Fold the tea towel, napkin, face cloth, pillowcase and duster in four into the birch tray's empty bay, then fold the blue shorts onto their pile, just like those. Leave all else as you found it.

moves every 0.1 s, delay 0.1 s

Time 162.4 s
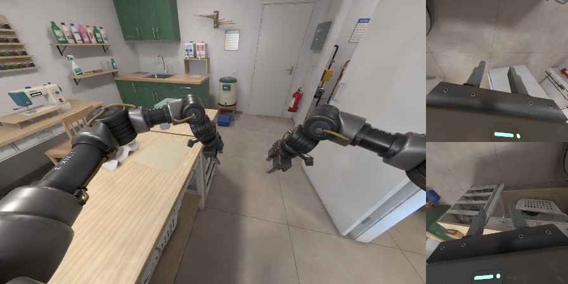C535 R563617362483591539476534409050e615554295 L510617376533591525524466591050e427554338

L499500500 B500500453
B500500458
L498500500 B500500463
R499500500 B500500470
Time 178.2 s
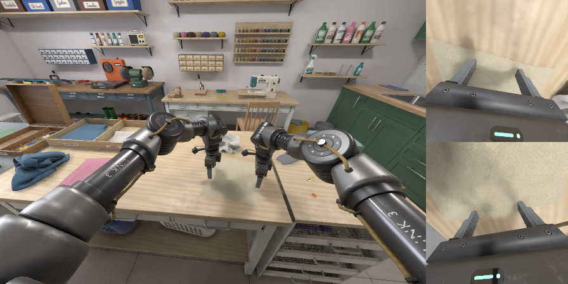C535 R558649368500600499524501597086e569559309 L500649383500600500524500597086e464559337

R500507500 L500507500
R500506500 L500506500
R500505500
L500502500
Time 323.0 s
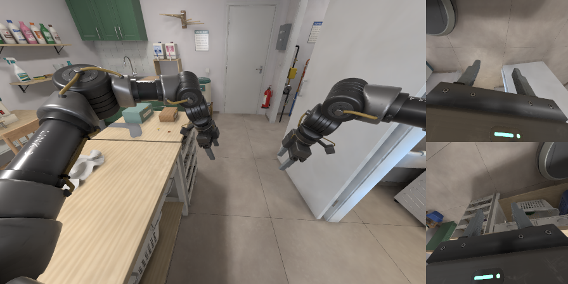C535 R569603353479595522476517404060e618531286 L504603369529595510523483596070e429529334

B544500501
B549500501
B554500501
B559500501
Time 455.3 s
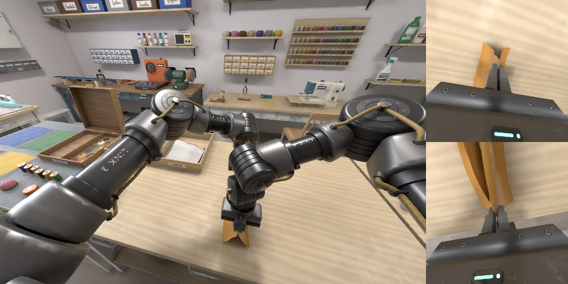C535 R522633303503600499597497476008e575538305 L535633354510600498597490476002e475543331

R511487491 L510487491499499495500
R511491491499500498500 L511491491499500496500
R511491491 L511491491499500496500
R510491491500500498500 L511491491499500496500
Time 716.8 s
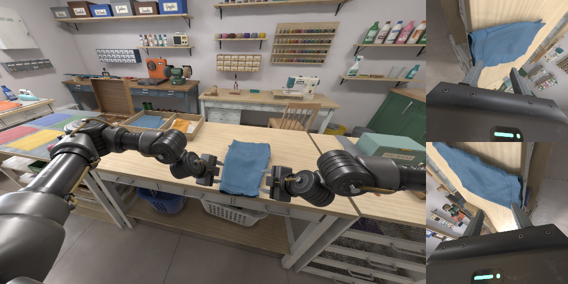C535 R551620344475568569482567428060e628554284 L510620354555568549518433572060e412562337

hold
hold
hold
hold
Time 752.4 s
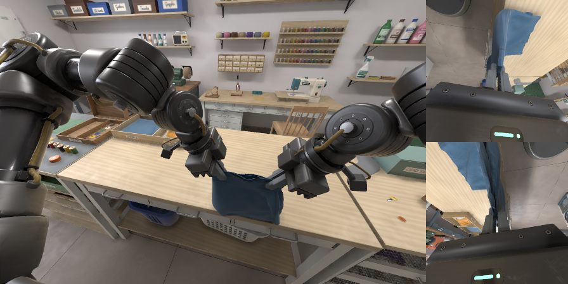C535 R537580307465589529476522405006e622519276 L508580315544589509524479595005e419517327

hold
hold
L500499499499500500500
hold
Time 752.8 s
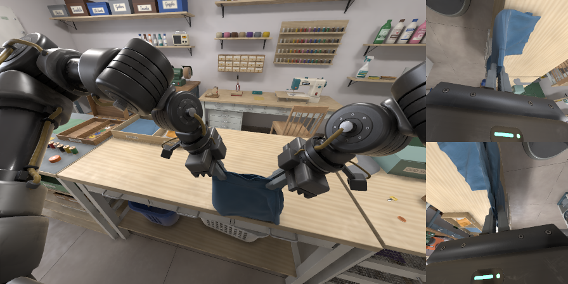C535 R537580307465589528476521405006e622519277 L508580315544589509524479595005e419517327

hold
L499500500
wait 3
R495501497498501500500 L496501498498501501500
R491502494497503501500e492494503 L492501497497503501500
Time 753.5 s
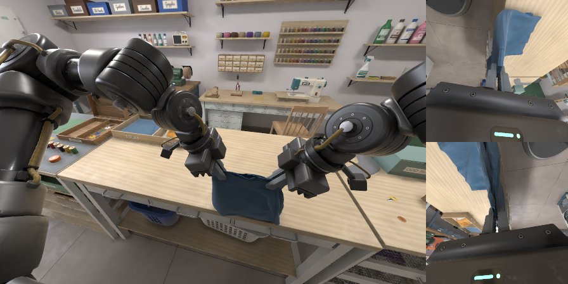C535 R537580307465589528476521405006e622519276 L508580315544589508524479595005e419517327

R487502493496504501500 L489502497496504501500
R487502493496504501500 L488502497496504501500
R487501493496504501500 L489502497496504501500
R488502493496504501500 L490502497496504501500
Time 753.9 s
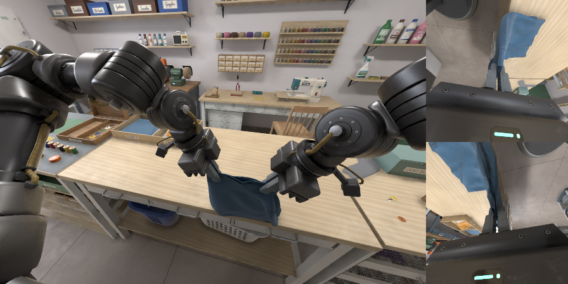C535 R532582305465590525471515406006e618518278 L504581313543590502529485595005e415519327

R489502493496504502500 L490502497496504501500
R488502493496504502500 L489502497496504502500
R488502493496504501500 L489502497496505502500
R489502494496504501500 L490502498496504501500
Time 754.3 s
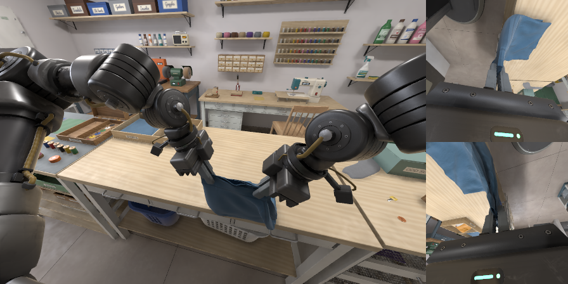C535 R527582302465591523465510407006e614517281 L500582313541591495534490593005e410522327

R493501496 L493501498497503501500
L497500499
R500500499
hold
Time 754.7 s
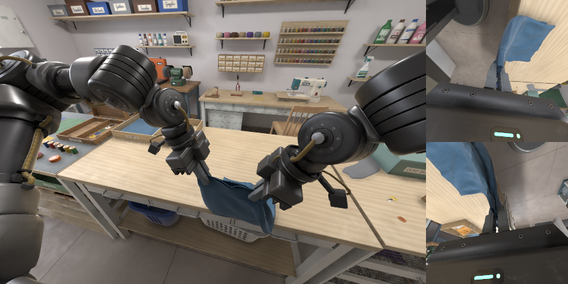C535 R525583301465591521463507407006e611516283 L498583312540591490538493592005e408523327

hold
hold
hold
hold
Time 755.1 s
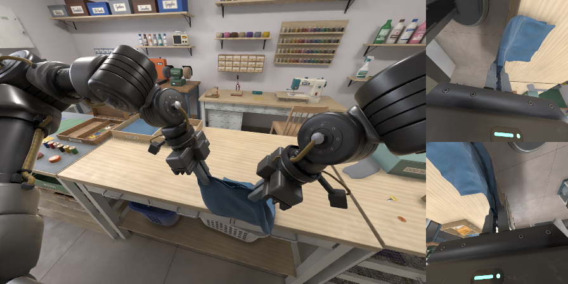C535 R525583301465591521463507407006e611516283 L498583312540591491538493592005e408523327

R503501509499499500500 L502501507499498500500
R506502518498497500500 L504503514498497500500
R507504524498496501500 L506504520498496500500
R507504524498496501500 L506504521498496501500
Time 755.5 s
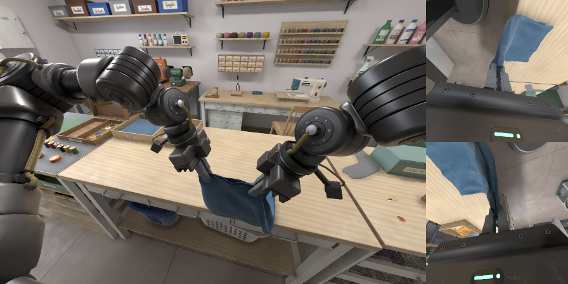C535 R526584306464591519465505406006e612518284 L499584316540591490535495594005e409524328

R507504523498496501500 L506504520498496501500
R507503522498496500500 L505503518498496501500
R507503522499496501500 L505503517498496501500
R506503522499496501500 L505503518498496501500e506500502
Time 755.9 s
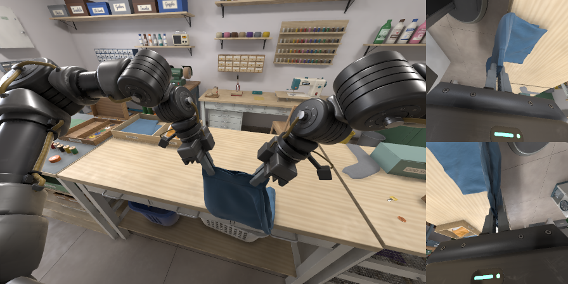C535 R529585315462591514470502405006e614523285 L501585324540591490530498595005e411526329

R507504523498496501500 L506504519498496500500
R507504523498496500500 L506504520498496500500
R506507522497498500500 L505507520497497501500
R505510521496499501500e495505506 L504510520496499501500
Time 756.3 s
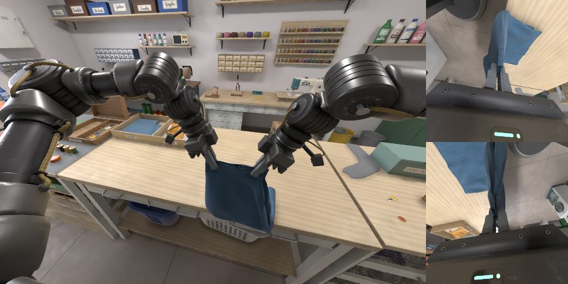C535 R532587325460591509476499403006e613527287 L504587332539591489525501597005e415527331

R504512520495500501500 L504512520496500501500
R505512520496500501500 L505512520495500501500
R505512520496501501500 L505512520495499502500
R505512520495501501500 L505512520495499501500
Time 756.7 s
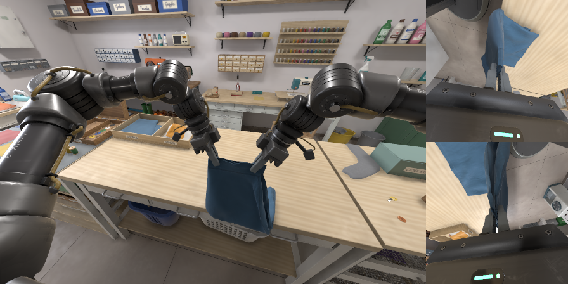C535 R535592333459591503476492403006e611530290 L506592340538591483524508597005e420531333

R504512520495500501500 L505512520496500501500
R504512520495500501500 L504512520495500501500
R504512520495500501500 L504512520495500501500
R505512520496500501500 L505512520495500501500
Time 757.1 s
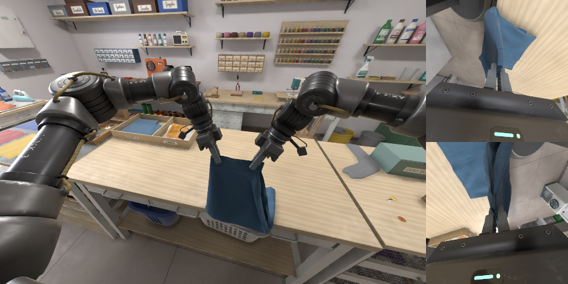C535 R536597340458591497476486404006e607532294 L507597347536590477524514596005e425533335

R505512520496500502500 L505512520496500501500
R505513519496500501500 L505512519496500502500
R505514517 L504514517
R503516515 L504517515500500500500
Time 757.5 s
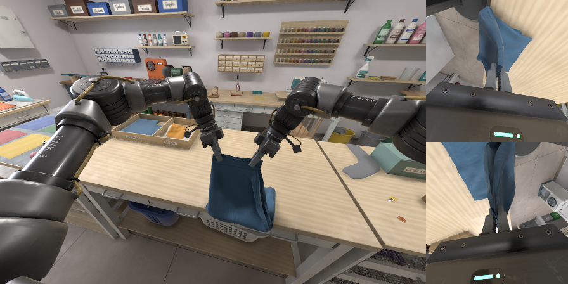C535 R538603349456589491477479405006e599536298 L510602356534589472524521595005e435535337

R503517513501501500500 L503518513
R502517513502500500500 L503517512502499499500
R503517513502500499500 L503517512
R503517513502500499500 L503517513502500500500
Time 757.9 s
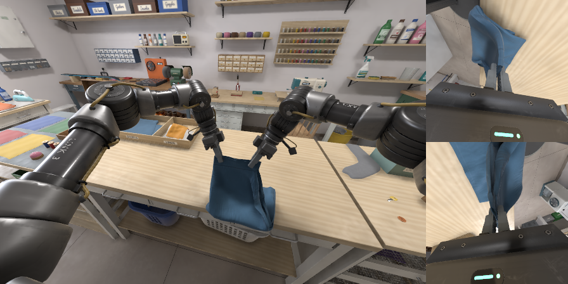C535 R540610354456590493477481405006e596540301 L511610361536590474524519595005e438540338

R503518513502500500500 L503517513502500500500
R504518513502500500500 L503517513502500500500
R503517513 L503518513
R503517513502500499500 L503517513502500499500
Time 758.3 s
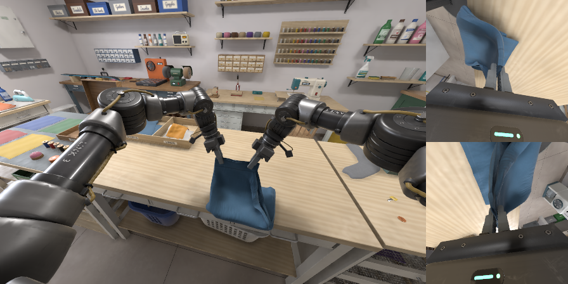C535 R541616359457590495477483404006e593543302 L512616366536590475524517596005e442543338

R503517513 L503518513
R503517513502501499500 L503517513502500500500
R502518511 L503518511501500500500
R503519508501500500500 L502518508
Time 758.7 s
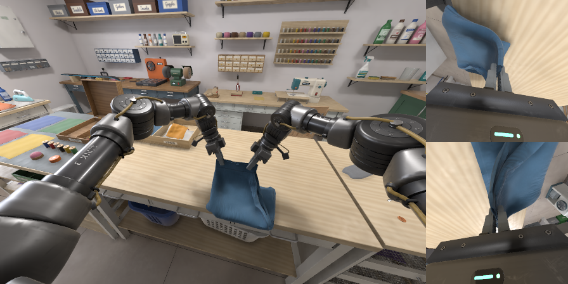C535 R542624364458591497476486404006e588549305 L514624372536590477524514596005e448548339

R502518507 L502518507
R501518507 L501518507
R501518507 L501519507
R501519507 L501518507
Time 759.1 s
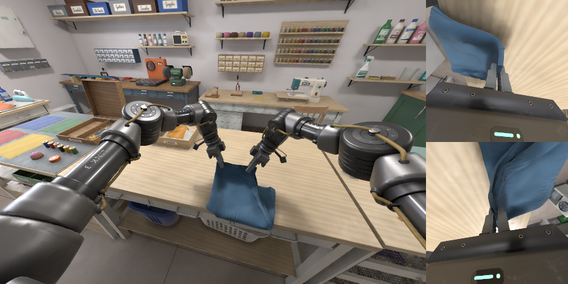C535 R543630367457590497476486404006e585553306 L514630374536590477524514596005e451552339

R502519507 L502519507
R502518507 L502518507
R502518507 L502519507e511510499
R501516507 L502517506e510509498
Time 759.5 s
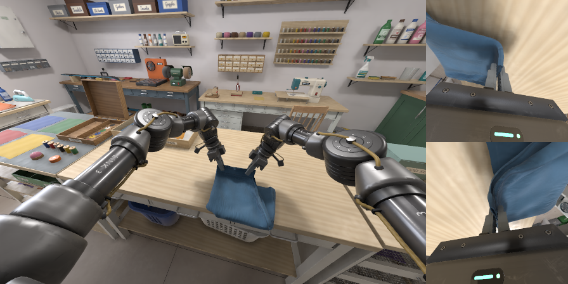C535 R544638370457590497476486404006e580558308 L515638377536590477524514596005e456557339

R501511504 L501511504e508507499
R500504502 Le504504500
hold
hold
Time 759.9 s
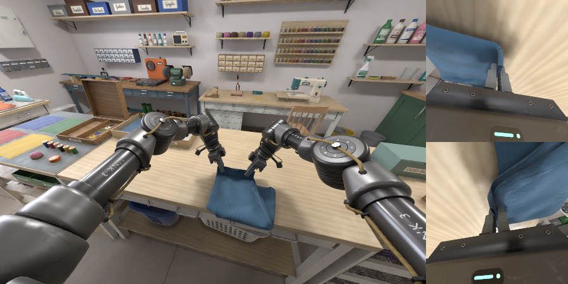C535 R544641371457590497476486404006e576562308 L515642379536590477524514596005e459560338

hold
R501500501502500500505 L500500501502500500510
R501500503504500499507 L500500503504500499508
R501500503505500499500 L501499503505500499500
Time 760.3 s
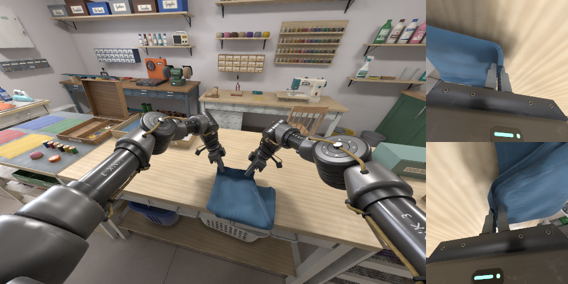C535 R544642372458591499476487404006e576562308 L515642379536591479524513596010e459560338

R500499503505500499508 L501499503505500499504
R501499503505500499500 L501499503505500499500
R501499504505500499506 L501500504505500498513
R501500504505500499500 L501500504505500498500
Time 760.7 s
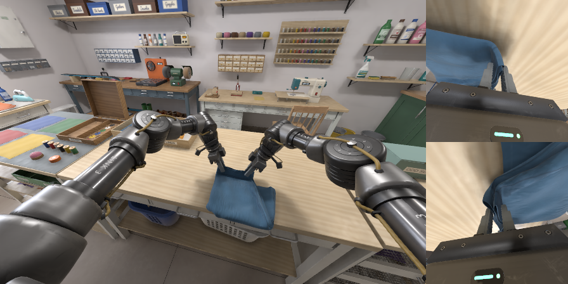C535 R544641373459591505476495403026e581561308 L516641380538591485525505597025e454559339

R501500504505500499500 L500500504505500499500
R501497504506500498500 L501496504506500499500
R502493506507500498500 L501493506507500498500
R502491507508500498500 L502491507508500498500
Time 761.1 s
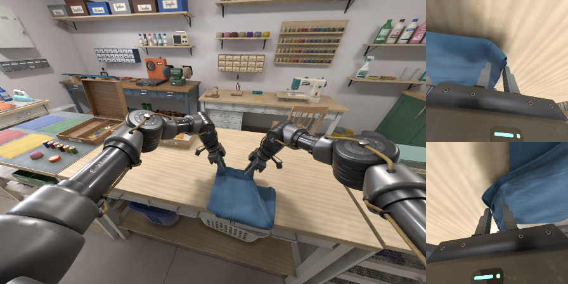C535 R545641375461591512476503403026e586561306 L516641382540591492525497597026e450559340

R502491507508500498500 L502491507508500498500
R502491507508500498500 L502491507508500498500
R501490507509500498507e514491496 L502490507509500498507
R501484504511500498500e520487493 L501484505511500497500
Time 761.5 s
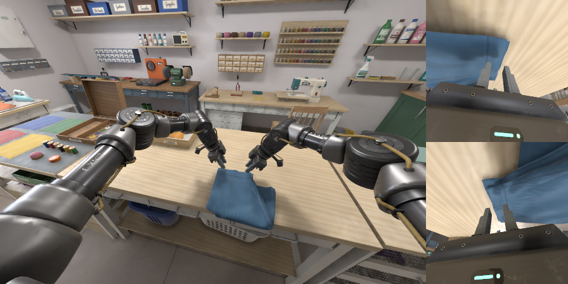C535 R546637378464590523476516404026e592558305 L517637385543590504524484596032e443556340

R500477501513500497514 L500477501513500496508
R500471500515500497500 L499472499514499496500
R500472497515500497507 L499471497515500496507
R503478486513500498500 L496479488513500497500
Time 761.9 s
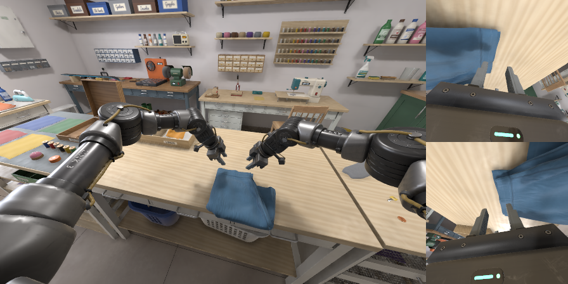C535 R546628379468587538477532408046e599553302 L517628386547586519523468592046e435553340

R507488474510500498507 L492487478510500498507
R509492467509500498500 L489492471509500498500
R509492465508500498507e529493482 L488492470508500498507
R508493465508500498500e528493481 L488493470508500498500
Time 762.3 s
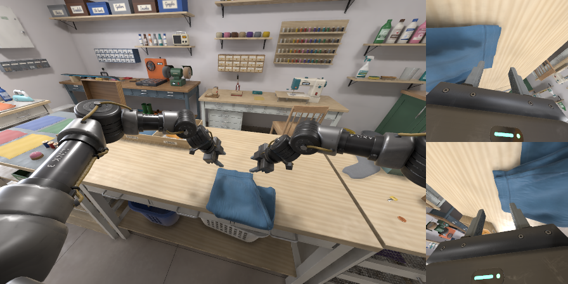C535 R548623369471581551478546414060e612550295 L513623377550581531521454586060e423550339

R508493465508500498507e525495482 L489493471508500498507
R509493466509500498500e524497482 L489493471509500498500
R509493466509500498507e522496482 L489493470509501498507
R509493466508499498500 L489492470509501498500
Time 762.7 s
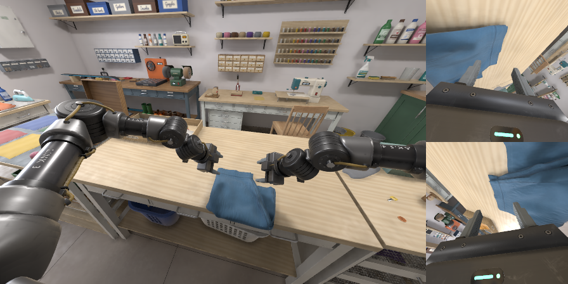C535 R552620355473575561480557420074e622547288 L509620365552575541520443580074e414549337

R508493468507500498500 L489493472508500498500
R505495479505500499500 L493496482
hold
hold
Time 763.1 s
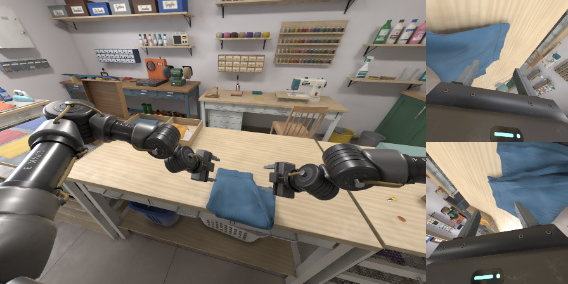C535 R554617345475570567481564426075e629547282 L505617357554570547518436574075e409549336

hold
hold
hold
B499500500
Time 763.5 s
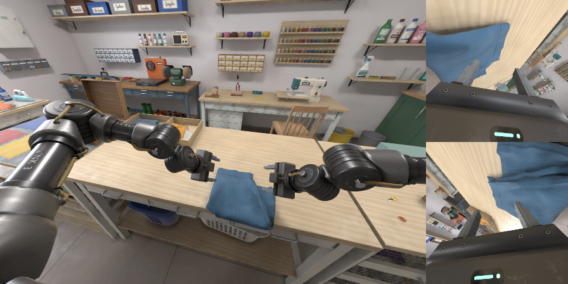C535 R554618344474570567481564426075e629547282 L505618357554570547518436575075e409549335

B491500500
B476500500
B460500500
B451500500
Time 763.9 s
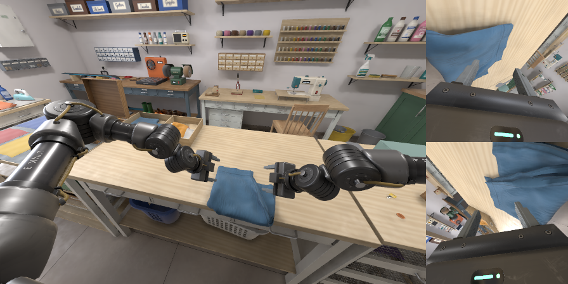C535 R554619344474571566481563425075e629547281 L505619356553571546519437575075e409548334

B450500500
B457500500
L501502503500500500500 B470500500
B487500500
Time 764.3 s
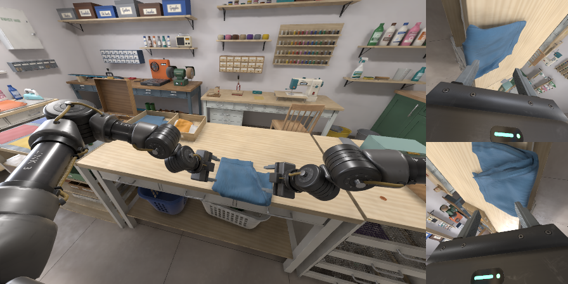C534 R554617345475569567481565426075e630547286 L506617358554570548518435574075e410549339

hold
hold
hold
hold
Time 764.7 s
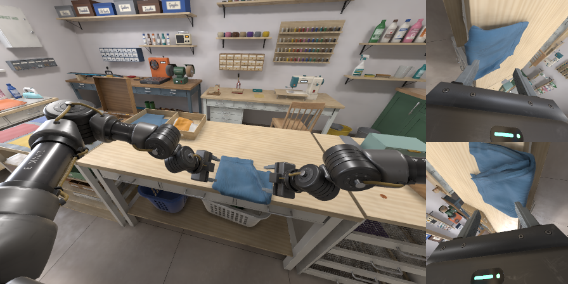C535 R554618344474570566481564425075e629547281 L505618356554570547519436575075e409549334

hold
hold
hold
hold
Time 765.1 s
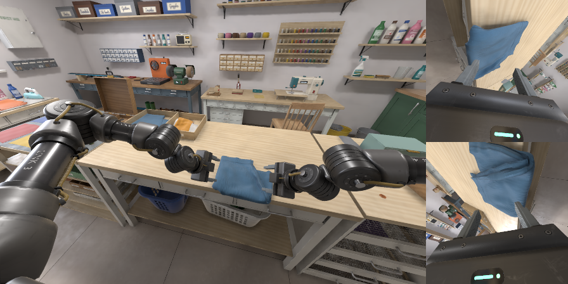C535 R554618344474570567481564426075e629547282 L505618357554570547519436574075e409549335

hold
hold
hold
hold
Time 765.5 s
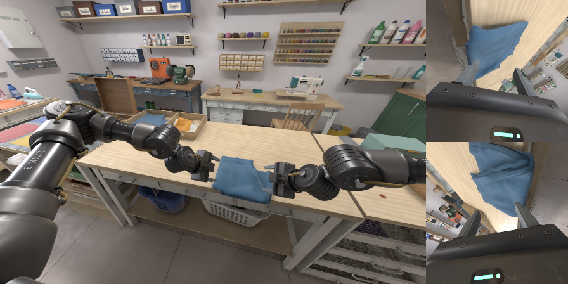C535 R554618345474570567481564426075e629547282 L505618357554570547519436574075e409549335

hold
hold
hold
R499505511501500499500 L507505510501500500500
R498511524502501499500 L514511520503499500500
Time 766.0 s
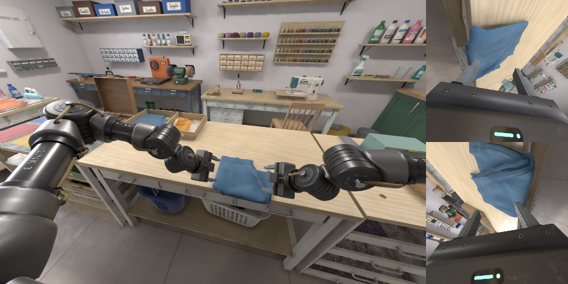C535 R554618345474570567481564426075e629547282 L505618357554570547519436574075e409549335

R498515532503501498500 L518515527503499500500
R499515532503501498500 L518514528503499500500
R498513530503501498500 L517513526503499500500
R498512529503501499500e489513510 L517512525504499500500e518513505
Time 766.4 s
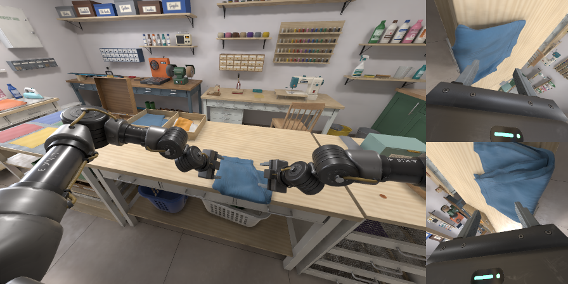C535 R553623356477568569482567428075e624554287 L512623367553568550518433572075e416556337

R498513529504501499500e488512511 L517513525504499500500e520510505
R499513529503501498500e488512510 L516513524504499500500e519512504
R499514519502500499500e491513507 L511514516e511512503
R499513508 L504514506
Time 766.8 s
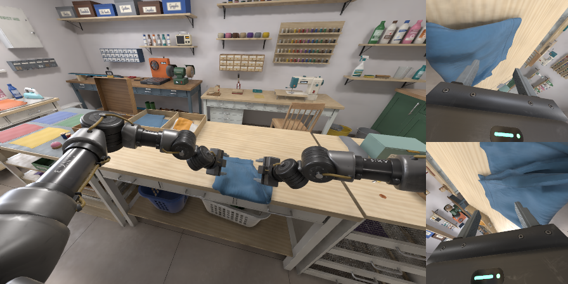C535 R553628367479566572483570431075e621558290 L519628376552566554517430569075e422559339

R500513499 L500512500
R500512498 L500512498
R500513499 L500512499
R500514500 L500514500
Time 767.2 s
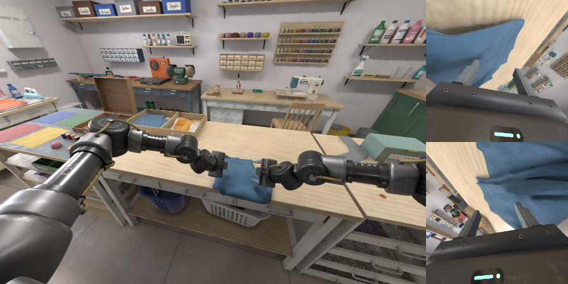C535 R553633369479565573483571431075e620562291 L520633377552565555517429569075e424564340

R500513501 L500514501
R500513500 L499513500
R500513499 L500513499
R500512499 L499512499
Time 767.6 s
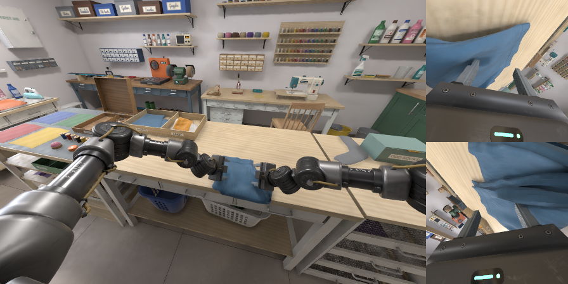C535 R553639369479566573483571431075e620566291 L520639377552565555517429569075e424568339

R500509498 L499509497
R500504497 L498505495
R499501495 L498502493
R499501495 L498502492
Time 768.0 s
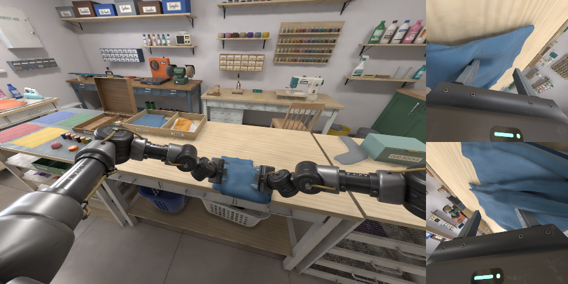C535 R553642369479565573483571432074e620569291 L520642377552565555517429568074e423570339

R499501495 L498502492
R499501495e499498500 L498502492
R499501494e499497500 L498502492
R499501495 L498501492
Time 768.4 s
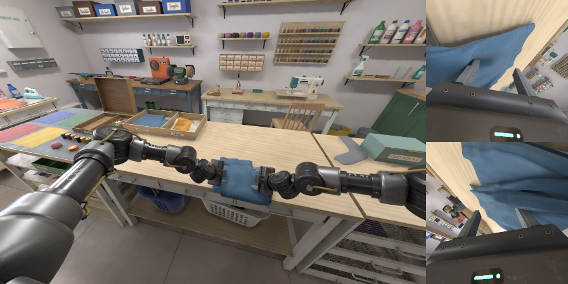C535 R552642367479565573483571432074e620569291 L519642374552565555516429568074e422571339

R499501495 L498501492e501496500
R499500495 L498500493
R499492496501500499500 L499492494
R499482497 L499483497501500500500
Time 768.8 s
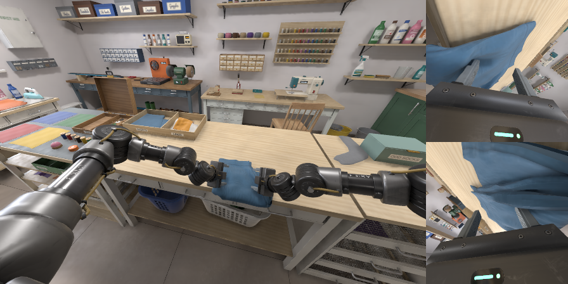C535 R552642365479565573483571432075e620568290 L518641371552565555517429568074e422569339

R499475499502500499500 L499475499503500500500
R499474499502500500500 L499474499503500500500
R500474499503500499500 L500474499503500499500
R500476497503500499503e502484499 L500476497502500499503
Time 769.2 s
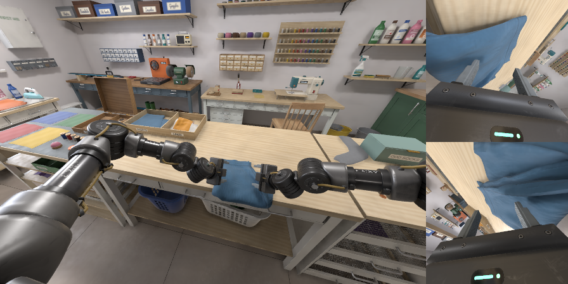C535 R552634364480564574484573433075e621564290 L518634370552564557517427566075e421565339

R501485486504501499500e505490496 L496485488504500499500
R501494473505501499505e509497493 L492493478505500500504e496495500
R502500465505501498500 L489500471506499500500e497501499
R502500464506501498503 L490499471506499499503
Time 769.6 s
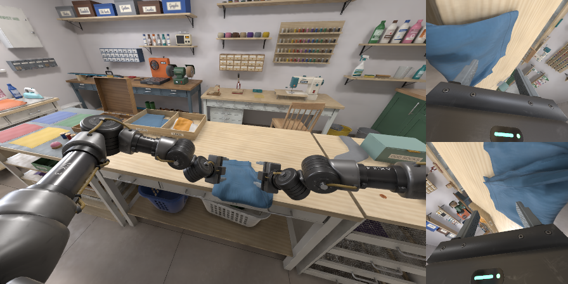C535 R552627359481560578484576437080e624559288 L516627366553560560516424563079e419561339

R502502464506501498500 L490502470506499499500
R501501467506501498500 L490502473506499499500e500507500
R501500479 L494501482e508491502
Le514476502
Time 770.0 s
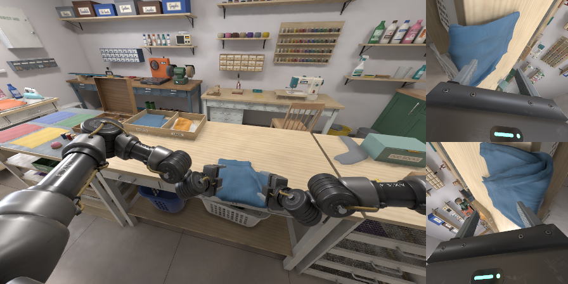C535 R552627345484554583486582444083e627563285 L512627354553554565514418556082e418564339

Le519467503
Le523465502
Le525464500
Le527465498
